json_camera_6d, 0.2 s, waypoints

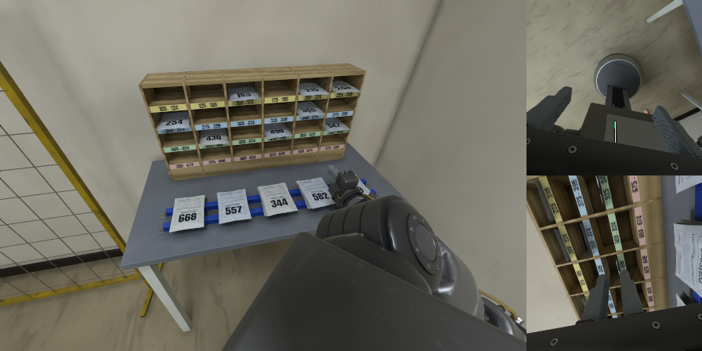R 239 -16 764, -21 -62 76, 0 78 63, 17. L -274 117 34, 0 78 63, 55 -53 65, 110. Base. Head -57 39. Camera 1401, 0 -78 -63
{"right": {"position": [0.239, -0.016, 0.764], "rotation": [0.977, -0.135, 0.163, 0.002, 0.776, 0.631], "gripper": 0.017}, "left": {"position": [-0.274, 0.117, 0.034], "rotation": [-0.835, -0.346, 0.429, 0.551, -0.525, 0.648], "gripper": 0.110}, "base": [0.000, 0.000, 0.000], "head": [-0.986, 0.680]}

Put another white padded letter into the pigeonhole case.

{"right": {"position": [0.243, 0.033, 0.741], "rotation": [0.977, -0.137, 0.166, 0.001, 0.775, 0.631], "gripper": 0.017}, "left": {"position": [-0.274, 0.117, 0.033], "rotation": [-0.835, -0.346, 0.429, 0.551, -0.526, 0.648], "gripper": 0.110}, "base": [0.000, 0.000, 0.000], "head": [-0.986, 0.680]}
